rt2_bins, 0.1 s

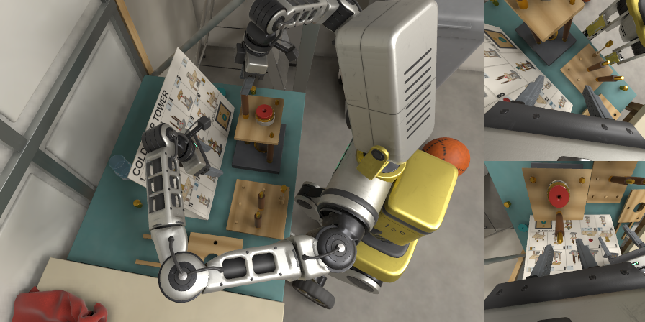R 422 -50 351, 22 16 -96, -58 81 0, 44. L 414 144 227, -25 -39 -88, -84 55 0, 76. Base. Camera 112 405 971, 28 -36 -89, -85 -53 -5

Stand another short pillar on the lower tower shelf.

0 121 137 128 128 128 132 153 128 128 128 128 128 128 79 128 128 128
